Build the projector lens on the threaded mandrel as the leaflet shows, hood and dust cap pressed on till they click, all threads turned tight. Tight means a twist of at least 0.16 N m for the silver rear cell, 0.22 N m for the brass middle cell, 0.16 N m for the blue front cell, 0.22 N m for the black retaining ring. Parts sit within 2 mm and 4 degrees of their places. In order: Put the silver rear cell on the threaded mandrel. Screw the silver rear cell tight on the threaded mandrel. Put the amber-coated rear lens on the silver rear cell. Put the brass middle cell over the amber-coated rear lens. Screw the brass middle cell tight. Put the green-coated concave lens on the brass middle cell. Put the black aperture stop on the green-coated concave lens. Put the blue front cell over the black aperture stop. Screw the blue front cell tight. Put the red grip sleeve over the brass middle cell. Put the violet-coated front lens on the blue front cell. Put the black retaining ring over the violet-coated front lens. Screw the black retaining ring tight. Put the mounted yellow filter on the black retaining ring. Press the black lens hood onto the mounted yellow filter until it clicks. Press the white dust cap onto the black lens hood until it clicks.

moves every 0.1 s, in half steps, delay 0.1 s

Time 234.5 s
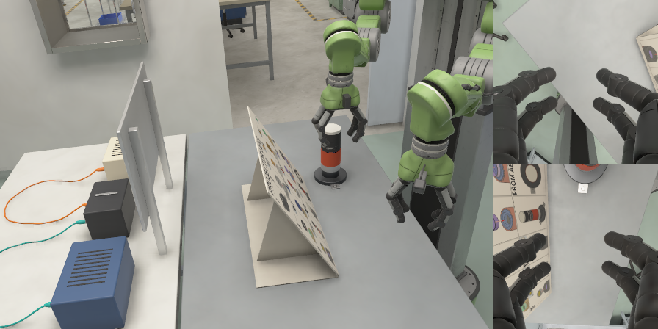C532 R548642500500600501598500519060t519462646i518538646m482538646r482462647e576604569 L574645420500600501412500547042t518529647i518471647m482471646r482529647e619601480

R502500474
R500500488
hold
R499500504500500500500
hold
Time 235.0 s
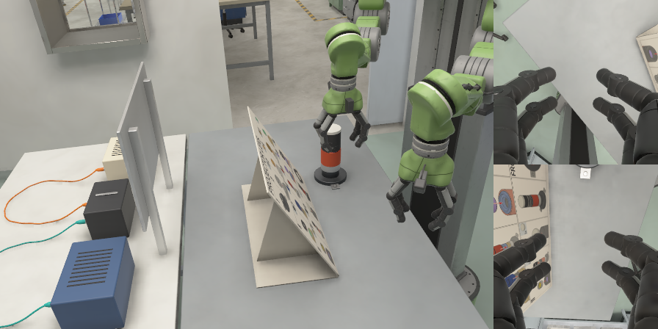C532 R548642494500600500598500519060t519462646i518538646m482538646r482462647e575602564 L574645420500600501412500547042t518529647i518471647m482471646r482529647e619600480

hold
hold
hold
hold
hold
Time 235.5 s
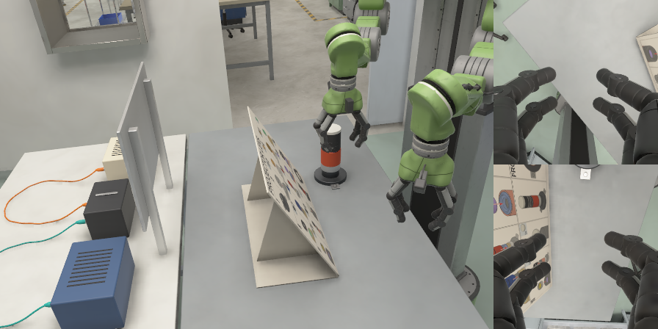C532 R548642495500600500598500519060t519462646i518538646m482538646r482462647e575602564 L574645420500600501412500547042t518529647i518471647m482471646r482529647e619600480

done
